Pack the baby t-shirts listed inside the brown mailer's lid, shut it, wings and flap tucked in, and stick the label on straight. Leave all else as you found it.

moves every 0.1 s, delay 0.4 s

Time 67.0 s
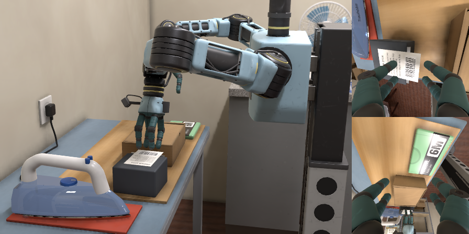C516 R494594679499591459600500498084t518450631i519550631m481550631r481449631e568544724 L485610570491595470525531592052t519534631i519466631m481466631r481534631e503535514

L502515502501500499500
L501516499t500495500i500505500m500505500r500495500
L500510495t500495500i500505500m500505500r500495500
L499503492t500495500i500505500m500505500r500495500
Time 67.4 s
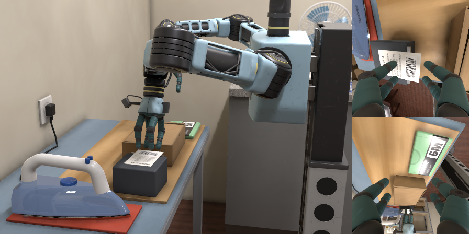C516 R494594680499591459600500498084t518450631i519550631m481550631r481449631e568544724 L485610570491595470525531592052t519534631i519466631m481466631r481534631e503535515

L499499491t500495500i500505500m500505500r500495500
L499496491501500500500t500495500i500505500m500505500r500495500
L499495492502500500500t500495500i500505500m500505500r500495500
L499494493503500499500t500495500i500505500m500505500r500495500
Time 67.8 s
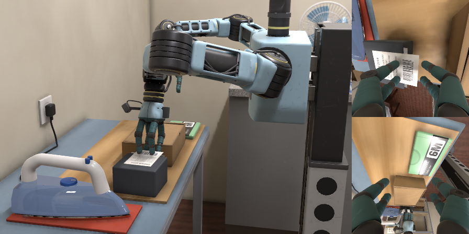C516 R494594680499591459600500498084t518450631i519550631m481550631r481449631e568544724 L485614570492595470526531592039t519528631i519472631m481472631r481528631e502537514

L499493493505500499500t500495500i500505500m500505500r500495500
L499492493506500499500t500495500i500505500m500505500r500495500
L499492494506500499500t500495500i500505500m500505500r500495500
L499493495505500499500t500495500i500505500m500505500r500495500
